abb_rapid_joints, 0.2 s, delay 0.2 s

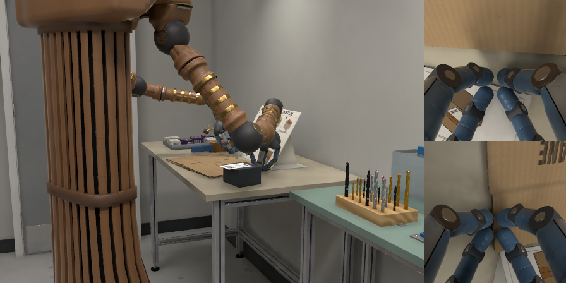R joints 82 40 -93 111 54 -89 3, 587 -290 36, 13 30 -95, 91 35 23, 14, tips 0 -17 179, 17 0 179, -1 17 179, -17 0 179. L joints 29 63 -90 71 77 -61 -31, 811 41 38, 13 -38 -92, -32 86 -40, 14, tips 0 17 179, 17 0 179, 0 -17 179, -17 0 179. Torso joints 461. Base. Camera -1072 -1420 467, 75 64 -16, 65 -76 0
T_ROB_R: MoveAbsJ [81.5,40.3,-93.1,111.0,54.2,-89.5,3.3], vmax, fine, tool0;
T_ROB_R: g_MoveTo 14.4;
T_ROB_R: Set_thumb [0.0,-17.0,178.9];
T_ROB_R: Set_index [16.9,0.1,179.0];
T_ROB_R: Set_middle [-0.6,17.0,179.2];
T_ROB_R: Set_ring [-16.8,-0.3,178.7];
T_ROB_L: MoveAbsJ [29.3,63.5,-90.0,70.6,77.3,-60.7,-30.7], vmax, fine, tool0;
T_ROB_L: g_MoveTo 14.1;
T_ROB_L: Set_thumb [0.0,16.8,178.5];
T_ROB_L: Set_index [16.7,0.1,178.7];
T_ROB_L: Set_middle [0.0,-16.8,178.8];
T_ROB_L: Set_ring [-16.8,0.1,178.6];
Set_torso [461.4];
Set_base [0.0,0.0,0.0];

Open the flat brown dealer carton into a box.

T_ROB_R: MoveAbsJ [85.8,39.2,-98.1,113.7,52.5,-88.8,3.6], vmax, fine, tool0;
T_ROB_R: g_MoveTo 14.3;
T_ROB_R: Set_thumb [0.0,-16.6,178.9];
T_ROB_R: Set_index [17.3,0.0,178.9];
T_ROB_R: Set_middle [0.0,17.4,178.9];
T_ROB_R: Set_ring [-17.4,0.0,178.9];
T_ROB_L: MoveAbsJ [31.2,62.8,-92.0,72.6,76.3,-59.5,-29.0], vmax, fine, tool0;
T_ROB_L: g_MoveTo 14.4;
T_ROB_L: Set_index [16.4,-0.4,178.2];
T_ROB_L: Set_middle [0.0,-16.8,178.4];
T_ROB_L: Set_ring [-16.5,-0.4,178.2];
